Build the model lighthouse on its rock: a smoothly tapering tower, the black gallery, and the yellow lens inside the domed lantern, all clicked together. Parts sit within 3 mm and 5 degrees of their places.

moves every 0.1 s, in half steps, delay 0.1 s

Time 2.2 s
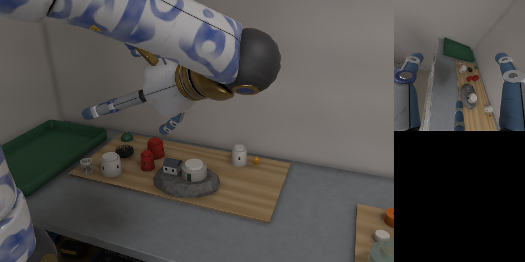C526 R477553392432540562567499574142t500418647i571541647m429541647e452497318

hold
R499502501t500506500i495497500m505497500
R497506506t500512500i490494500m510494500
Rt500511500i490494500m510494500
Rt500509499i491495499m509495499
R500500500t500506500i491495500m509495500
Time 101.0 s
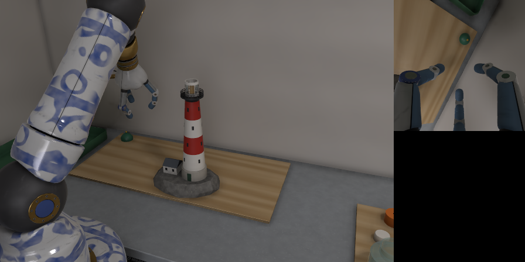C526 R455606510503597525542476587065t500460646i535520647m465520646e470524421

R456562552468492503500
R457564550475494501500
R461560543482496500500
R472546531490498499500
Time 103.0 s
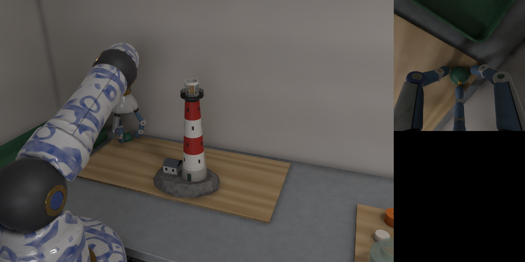C526 R443636523500600500537500593046t500470646i528516647m473516646e458556445

Rt500505500i496498500m503498500
Rt500505500i496498500m503498500
Rt500505500i499499500m503498500
Rt500503499i496498499m503498499
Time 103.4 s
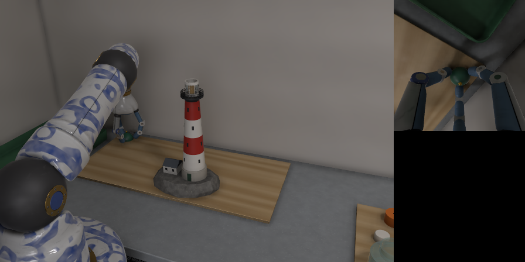C526 R442636523500600500537500593038t500475647i524514647m476514647e458556445

Rt500508496i489494495m510494496
Rt500513494i483490492m516491493
Rt500514494i482489491m517490492
R501496499i483490492
R505480494
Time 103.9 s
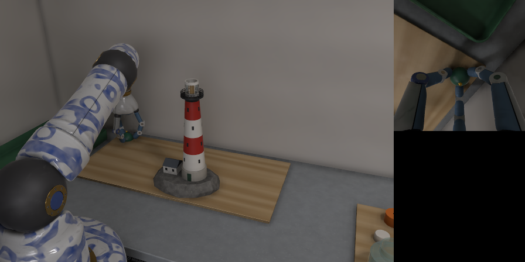C526 R443636523500600500537500593035t500476646i522513646m477514646e458556445

R509458487501500501500
R519436476510500501500
R528424466518500498500
R533424457528502496500
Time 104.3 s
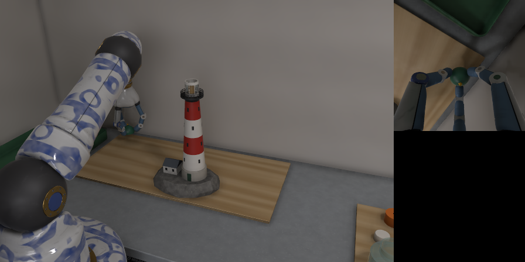C526 R446626520500600505537495593035t500476646i522513646m477514646e462548441

R530432457535502497500e542394406
R529440459537502495500e528404404
R526448462537502495500
R525450461536502493500
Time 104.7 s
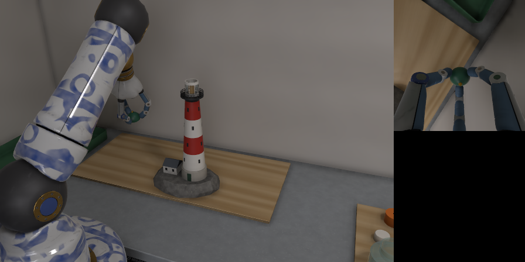C526 R452612512504595531538470588035t500476646i522513646m477514646e469526422

R526450459536502493500
R532444453535502491500
R540436447532504491500
R545428441522504490500
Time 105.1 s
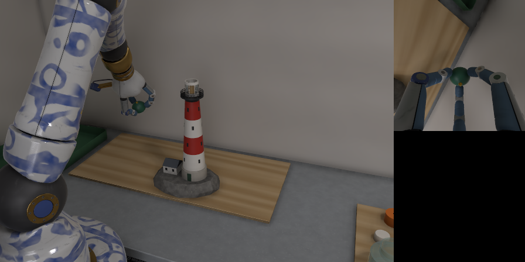C526 R460598502512581557537443574035t500476646i522513646m477513646e460505397

R551424438512506489500
R555424439500508492500
R555426439490508493500
R556430438477506498500
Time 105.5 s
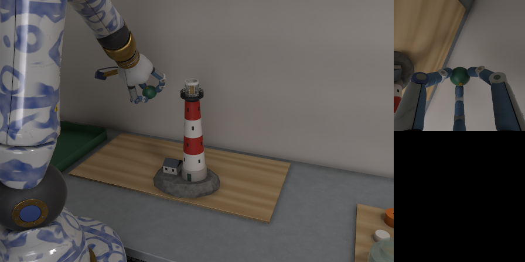C526 R470584490519578560536438570035t500476646i522513646m477513646e452499382

R552434439469506502500e468494473
R548438444464504507500
R548442444461502510500
R552446439461502513500
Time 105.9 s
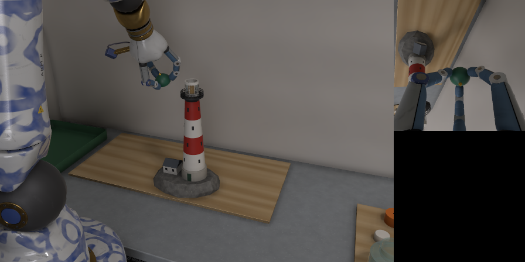C526 R482569475518591537541459581035t500476646i522513646m477513646e448498375

R555450436462504512500
R558456433468502512500
R558466433475502510500
R548480444483500509500
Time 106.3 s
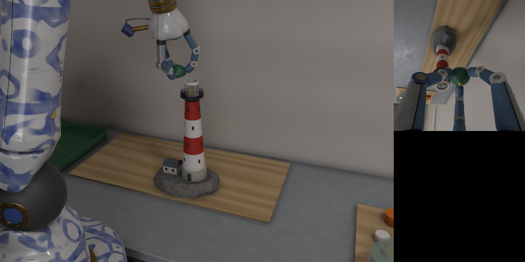C526 R494561461511598516545480587035t500476646i522513646m477513646e457499375

R536494457490500505500
R523504475e507500490
R509508487
hold
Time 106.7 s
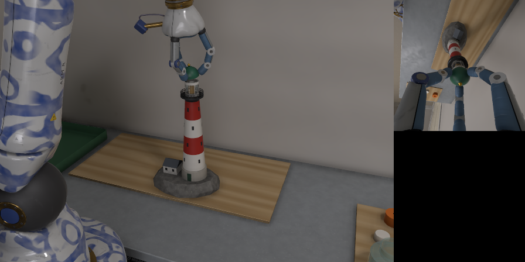C526 R499561454509599512546485588035t500476646i522513646m477513646e459499373

hold
R500500500
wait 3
R499504499502500504500
R499510499503500506500
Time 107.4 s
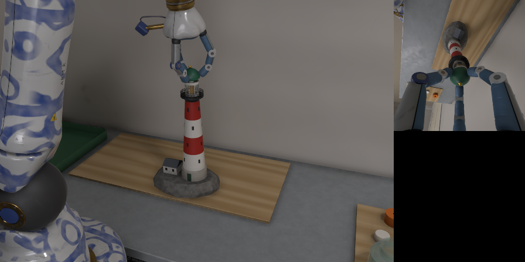C526 R499561454509599512546485588035t500476646i522513646m477513646e459499373

R500510500
R500506503
R503504503
R503502503
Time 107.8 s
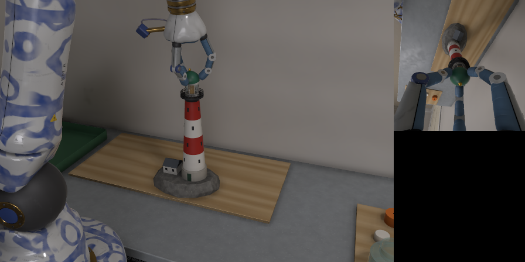C526 R499563454507599513546485587035t500476646i522513646m477513646e459500373

R502502504
R500500503
hold
hold
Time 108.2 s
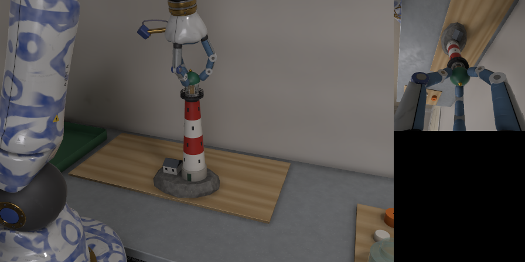C526 R500564455507599513546485588035t500476646i522513646m477513646e460500373

hold
R501500501496500504500
R503500503489500509500
R504502504486500509500
R503502503486500509500
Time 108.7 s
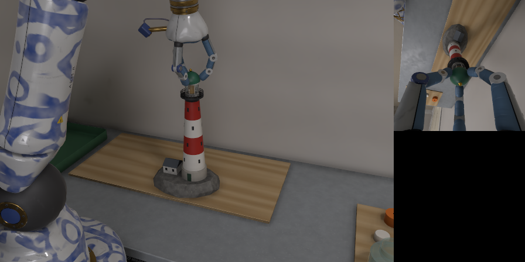C526 R500563455504599510546490588035t500476646i522513646m477513646e465501374

R500502503489500509500
R501504501492500506500
hold
hold
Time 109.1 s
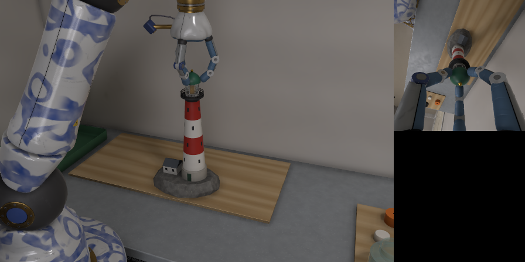C526 R500564456498600502547500588035t500476646i522513646m477513646e472505378

hold
hold
Rt500522489i472484484m528484483
R500502497t500534479i460477468m540477468
Rt500536477i458476464m542476464
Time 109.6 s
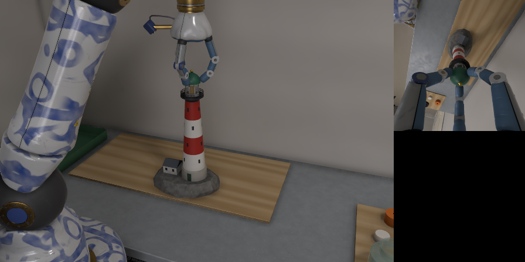C526 R500564455498600501547500588034t500476646i522513646m477513646e472505379

R500504500
R501506501t500534478
R500506500
R500508500
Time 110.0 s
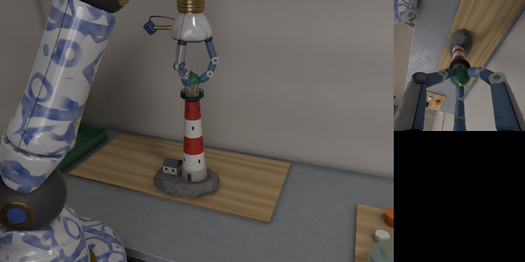C526 R500565455498600502547500588033t500478645i522513646m478514645e472505378

hold
hold
R501512501
R501518501
R501520501
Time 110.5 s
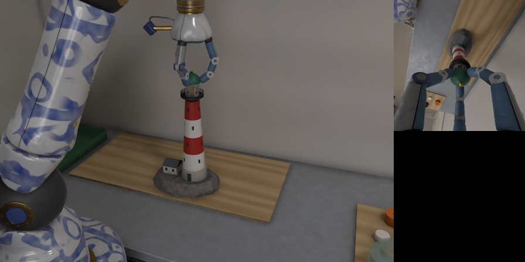C526 R500565455498600502547499588033t500478645i522513645m478514645e472505378

R501524501t500534478m541475467
hold
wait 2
R500510500
R501502499
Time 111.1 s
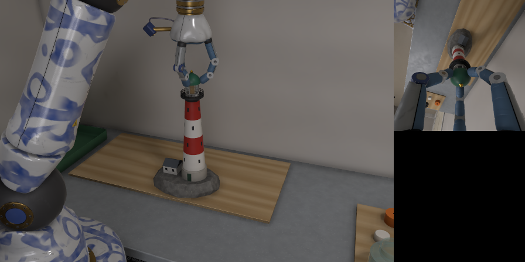C526 R500565455498600502547499588033t500478645i522513645m478514645e472505378

R501498499
R499496499
R499496499
hold
hold
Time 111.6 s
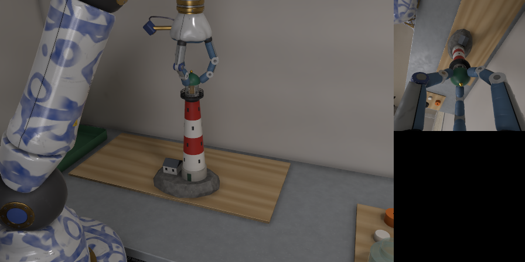C526 R500565455498600502547500588033t500478645i522513645m478514645e471505378

Rt500519491i475486486m524485487
R500496500t500499500i499500500m501500500
Ri501500500m499500500
Rt500499500i501500500m499500500
Rt500499499i501500499m499500499
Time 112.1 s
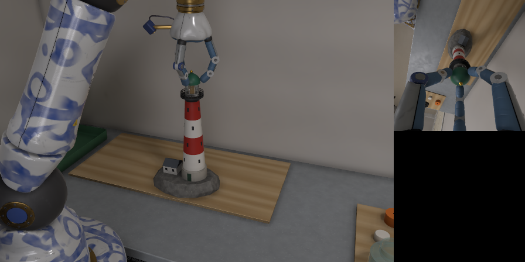C526 R500564455498600501547500588038t500476645i524514646m476515646e472504378

Rt500498499i501501499m499501499
Rt500492500i505503500m494503500
Rt500492502i505503501m494503501
Rt500493502m496501501
hold
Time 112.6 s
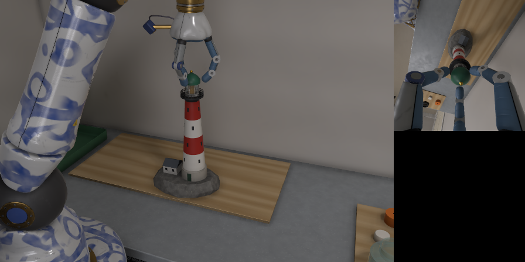C526 R500564455498600501547500588049t500469645i528516646m471517646e472505378

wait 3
Ri501500500
hold
hold
R500490500t500494500i505503500m495503500
R500476497t500489500i510506500m491506500
R497462494506500497500t500486500i512507500m488507500
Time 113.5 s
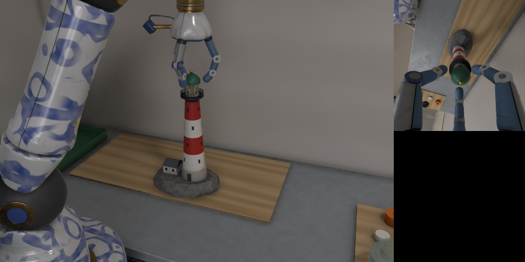C526 R500564455498600501547500588056t500464647i531518647m469518646e472504378

R494450492512500492500e462484476
R488446484516500488500e436474466
R482452475518500486500e395468470
R477470469516498488500e330468503
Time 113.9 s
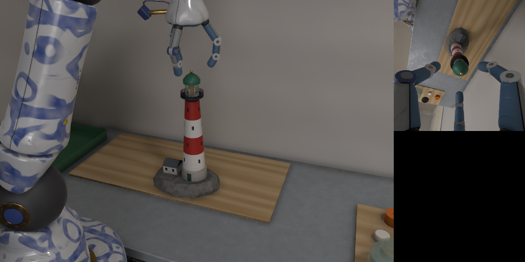C526 R498553453504599511546489588082t500451647i543524647m458525646e457499372

R476488464516500488500e289490549
R477504463515502487500e298516563
R470494459520500483500e340530528
R471500449521500486500e380532499
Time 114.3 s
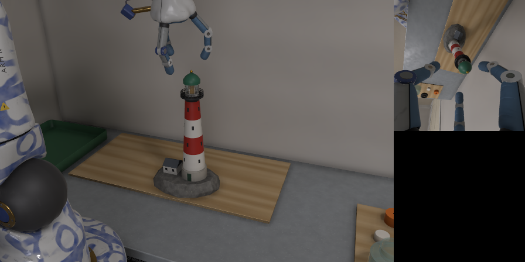C526 R493550446514596523544473585083t500450647i543525646m457525646e417501381

R469504448519500488500e396532484
R469504453515500489500e418530483
R474502460510500492500
R483502471
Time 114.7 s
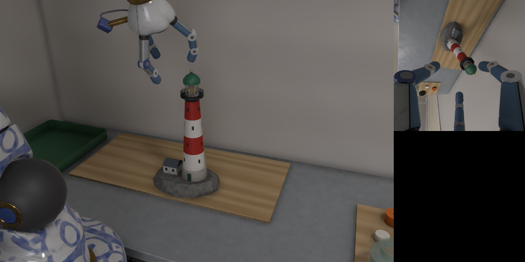C526 R486550436522590537541457581083t500450647i543525646m457525646e398507377

R489502482
hold
R499500499
hold
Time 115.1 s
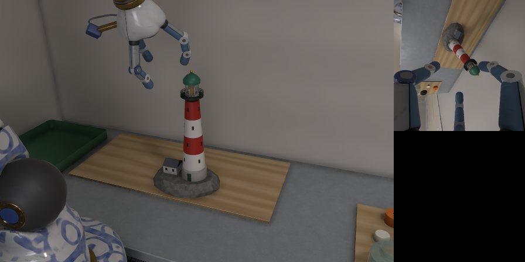C526 R484551433523590537540456580083t500450647i543525646m457525646e396508376

hold
hold
hold
hold
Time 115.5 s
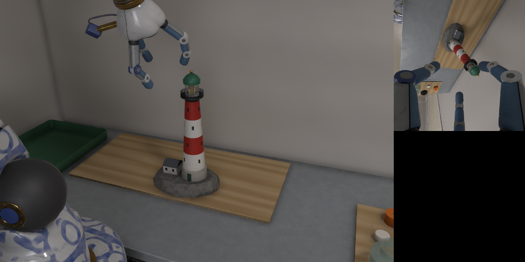C526 R484550433522590537541457581083t500450647i543525646m457525646e396508377

hold
hold
hold
hold
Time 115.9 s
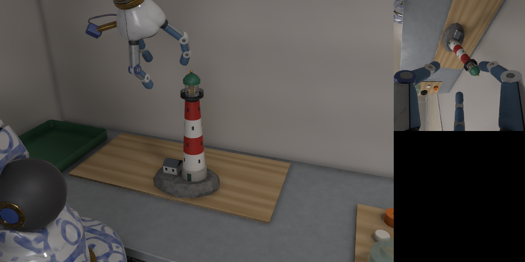C526 R484550433522590537541457581083t500450647i543525646m457525646e396508376

done
